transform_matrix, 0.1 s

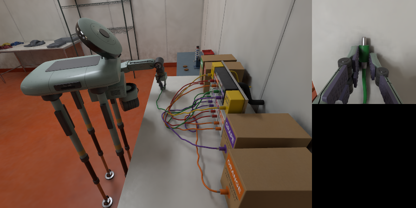R 513 282 24, 12 22 -97, 87 -50 0, 16. Base. Camera 302 -917 682, 9 82 -56, 98 -16 -8
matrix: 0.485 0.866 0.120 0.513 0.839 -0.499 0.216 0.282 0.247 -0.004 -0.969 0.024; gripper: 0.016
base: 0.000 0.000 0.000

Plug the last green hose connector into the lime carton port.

matrix: 0.548 0.826 0.136 0.516 0.799 -0.564 0.206 0.283 0.247 -0.004 -0.969 0.052; gripper: 0.000
